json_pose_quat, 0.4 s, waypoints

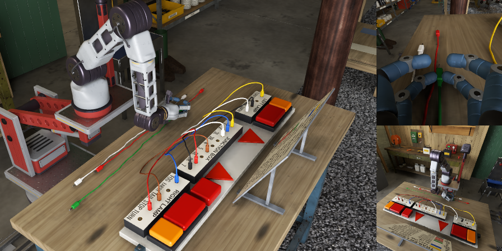R 647 186 880, -4 96 -27, 100 4 -1, 20, tips 18 -18 131, 18 18 131, -18 11 144, -18 -11 144. Base. Camera 1449 -960 1807, -45 67 -60, 83 56 1
{"arm": {"position": [0.647, 0.186, 0.880], "rotation": [0.438, -0.553, -0.574, -0.416], "gripper": 0.020, "thumb": [0.018, -0.018, 0.131], "index": [0.018, 0.018, 0.131], "middle": [-0.018, 0.011, 0.144], "ring": [-0.018, -0.011, 0.144]}, "base": [0.000, 0.000, 0.000]}

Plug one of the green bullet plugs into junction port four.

{"arm": {"position": [0.647, 0.186, 0.905], "index": [0.018, 0.018, 0.130], "middle": [-0.018, -0.007, 0.135], "ring": [-0.018, 0.008, 0.134]}}
